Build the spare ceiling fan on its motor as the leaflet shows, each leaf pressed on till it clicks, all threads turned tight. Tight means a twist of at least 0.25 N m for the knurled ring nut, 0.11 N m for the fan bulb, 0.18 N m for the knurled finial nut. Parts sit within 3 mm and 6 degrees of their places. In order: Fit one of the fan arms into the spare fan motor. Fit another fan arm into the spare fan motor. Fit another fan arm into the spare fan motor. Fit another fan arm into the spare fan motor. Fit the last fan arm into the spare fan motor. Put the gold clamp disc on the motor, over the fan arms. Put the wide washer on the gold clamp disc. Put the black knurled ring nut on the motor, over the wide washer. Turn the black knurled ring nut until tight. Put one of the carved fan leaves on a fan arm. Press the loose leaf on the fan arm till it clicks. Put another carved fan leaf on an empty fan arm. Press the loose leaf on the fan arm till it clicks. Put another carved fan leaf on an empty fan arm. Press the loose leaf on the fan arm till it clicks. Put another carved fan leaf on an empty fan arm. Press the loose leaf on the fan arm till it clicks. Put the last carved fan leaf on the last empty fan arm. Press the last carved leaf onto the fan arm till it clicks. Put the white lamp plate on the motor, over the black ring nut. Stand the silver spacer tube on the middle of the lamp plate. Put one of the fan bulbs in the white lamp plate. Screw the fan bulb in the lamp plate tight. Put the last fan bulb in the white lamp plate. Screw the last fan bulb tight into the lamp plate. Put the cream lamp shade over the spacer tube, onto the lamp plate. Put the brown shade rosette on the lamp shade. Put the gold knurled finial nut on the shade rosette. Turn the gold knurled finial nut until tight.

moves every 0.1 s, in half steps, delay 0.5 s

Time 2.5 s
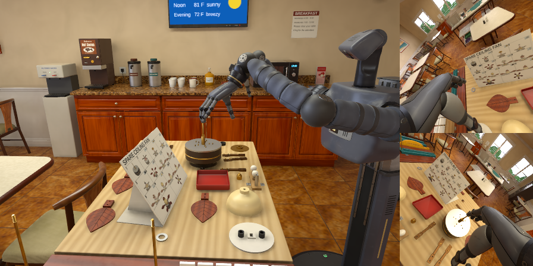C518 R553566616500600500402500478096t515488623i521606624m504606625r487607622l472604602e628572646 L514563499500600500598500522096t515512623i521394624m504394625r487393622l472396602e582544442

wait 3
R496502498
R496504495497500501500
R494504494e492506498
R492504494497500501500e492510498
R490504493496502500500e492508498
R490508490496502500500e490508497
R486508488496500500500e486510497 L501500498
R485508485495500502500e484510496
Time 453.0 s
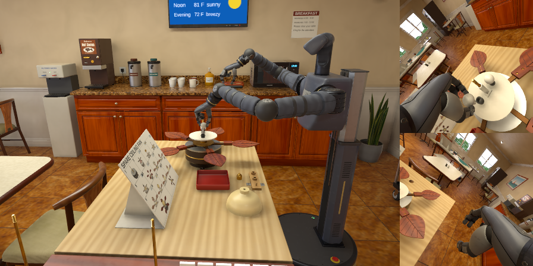C518 R547561711483599502402483508042t515519625i524575625m506575625r490540566l478539560e642552746 L503604611501600500589499455016t515475624i515433625m507455563r490457556l478459551e567565531

L507516499502500501500
L507518499504500502500
L504510497
hold
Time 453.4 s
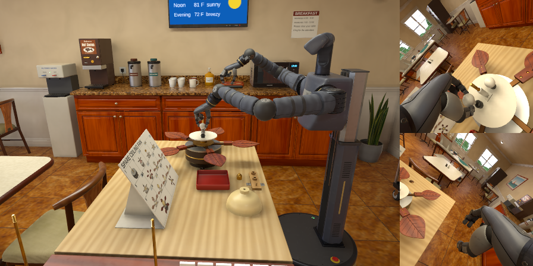C518 R548561711483599502402483508042t515519625i524575625m506575625r490540566l478539560e642552746 L502605613500600500591500458016t515475624i515433625m507455563r490457556l478459551e567566534

hold
hold
L500502500
L500508500
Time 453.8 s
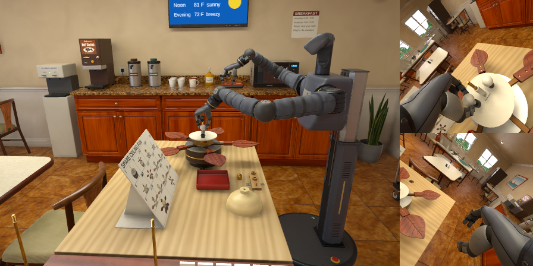C518 R548561711483599502402483508042t515519625i524575625m506575625r490540566l478539560e642552746 L503608613499600501591501458016t515475624i515433625m507455563r490457556l478459551e567567533

L500512500501500498500
L500512500
L500510500
L501510498
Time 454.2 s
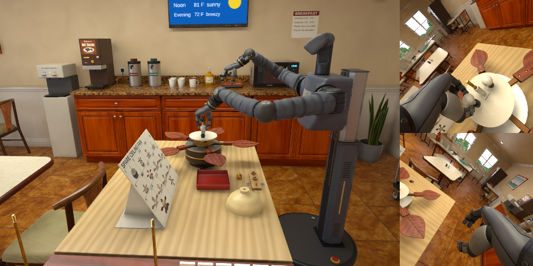C518 R548561711483599502402483508042t515519625i524575625m506575625r490540566l478539560e642552746 L504608613499600502591501458016t515475624i515433625m507455563r490457556l478459551e567568532

L501510498
hold
L502506501
hold
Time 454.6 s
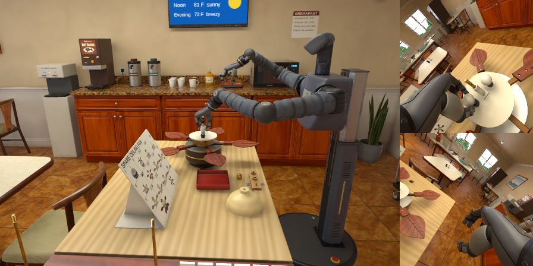C518 R548561711483599502402483508042t515519625i524575625m506575625r490540566l478539560e642552746 L503610613500600502591501458016t515475624i515433625m507455563r490457556l478459551e567569532

hold
Lt501495499i501505499m500500501r500500501l500500501
Lt500504500i500496500m500500502r500501502
Lt500505500i500495500m500500503r500501502l500501502
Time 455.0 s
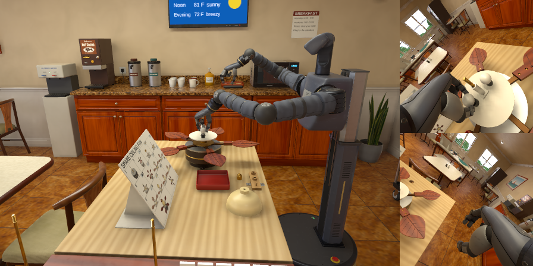C518 R548561711483599502402483508042t515519625i524575625m506575625r490540566l478539560e642552746 L503611613500600502591501458016t515475624i515433625m507455563r490457556l478459551e567570532

Lr500500502l501501502
Lm500500502r500500502
Lm500500502l501500502
Lt500499500i500501500r500500501
Lt500495500i500505500m500500502r500500501
Lt501490499i501510499l500500501
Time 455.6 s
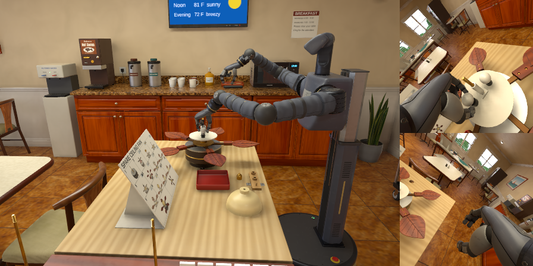C518 R548561711483599502402483508042t515519625i524575625m506575625r490540566l478539560e642552746 L504612613500600502591501458022t515479624i515429625m507455565r490458558l478459553e567570532

Lt501487498i502513498r500500501
Lt498489498i502512498
Lt497490498
Lt496489498i503511497
Lt496489498i505511497m500500501
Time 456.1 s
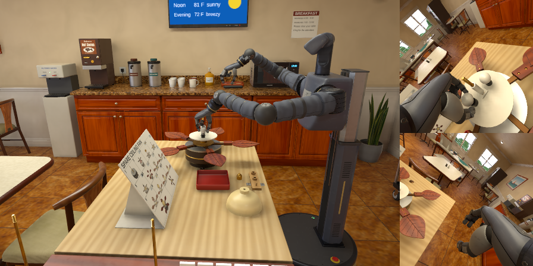C518 R548561711483599502402483508042t515519625i524575625m506575625r490540566l478539560e642552746 L504612613500600502591501458019t515477624i515431625m507455568r490458560l479460555e567570532

Lt496488498i506512497
Lt496487498i505513497r500501501
Lt497486499i503513497l500500501
Lt498486499i501513497
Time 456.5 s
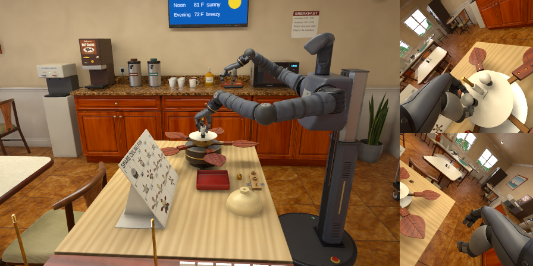C518 R548561711483599502402483508042t515519625i524575625m506575625r490540566l478539560e642552746 L504612613500600502591501458016t513475624i516433626m507455568r490458561l478460556e567570532

Li500513497
Lt497498500i504503500
Lt496502500i504499500
Lt496503500i503498499
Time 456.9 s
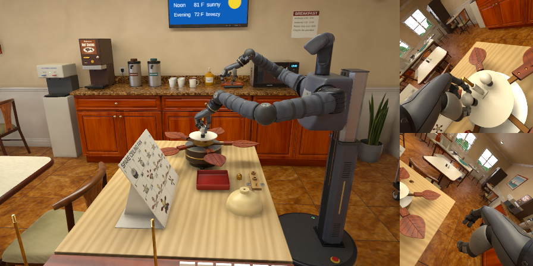C518 R548561711483599502402483508042t515519625i524575625m506575625r490540566l478539560e642552746 L504612613500600502591501458011t505472624i525436626m507455569r490458562l478460556e567570532

L500500500t500505500i499495499
Lt508508500i492492500
Lt515509500i486492500
Lt516507500i485495500
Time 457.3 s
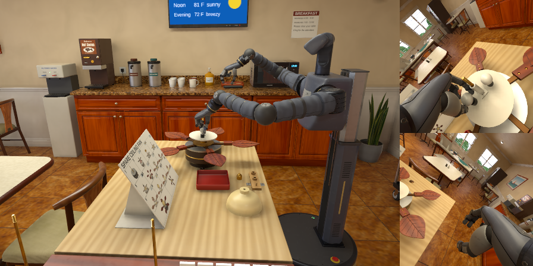C518 R548561711483599502402483508042t515519625i524575625m506575625r490540566l478539560e642552746 L504612613500600502591501458006t498468624i531439626m507455569r490459562l478460556e567570532

Lt511501499i491501499
Lt505493499i496507499
Lt502488498i500512498
Lt498489498i501512498
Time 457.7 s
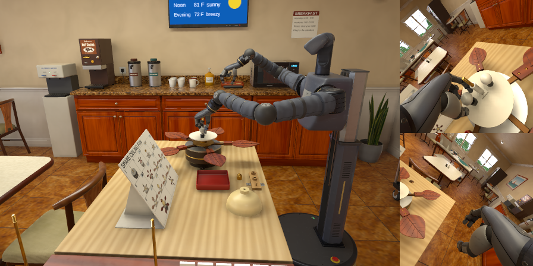C518 R548561711483599502402483508042t515519625i524575625m506575625r490540566l478539560e642552746 L504612613500600502591501458016t501475624i527432625m507455569r490459562l478460556e567570532

Lt498490498i502511498
Lt497490498i503511498
Lt496489498i504512497
Lt495488498i505512497
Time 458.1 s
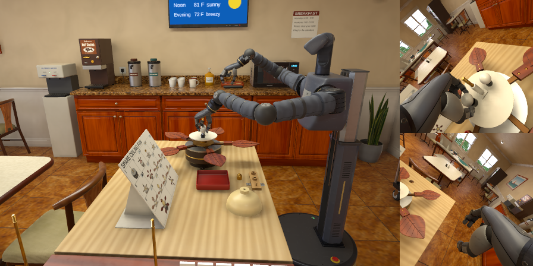C518 R548561711483599502402483508042t515519625i524575625m506575625r490540566l478539560e642552746 L504612613500600502591501458017t515476624i515432625m507455569r490459562l478460556e567570532

Lt495487498i505513497
Lt496486499i504514497
Lt498486499i503514497
Lt500486499i501513497
